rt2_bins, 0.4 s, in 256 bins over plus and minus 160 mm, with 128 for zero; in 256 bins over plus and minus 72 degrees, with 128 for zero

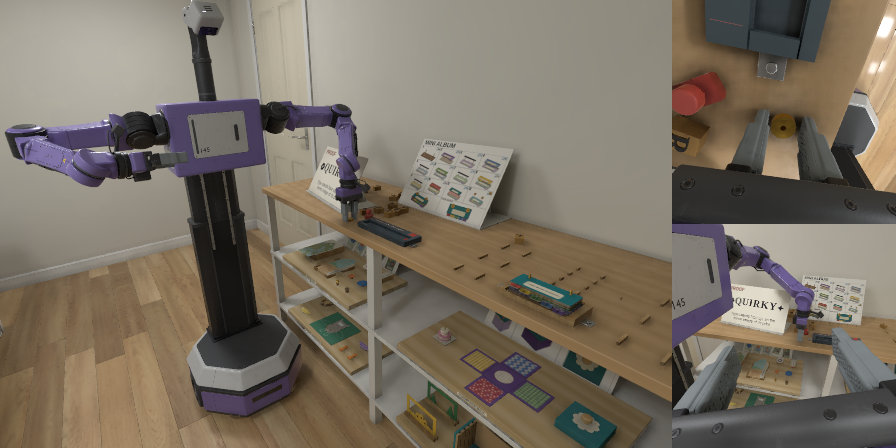R 371 -202 327, -18 98 -7, 95 19 23, 94. L 363 388 17, 0 0 -100, 0 -100 0, 32. Base. Camera 1487 -392 505, -79 50 -35, 55 83 -5

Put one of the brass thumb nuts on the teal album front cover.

0 128 128 128 128 128 128 0 128 128 128 128 128 128 255 128 128 128
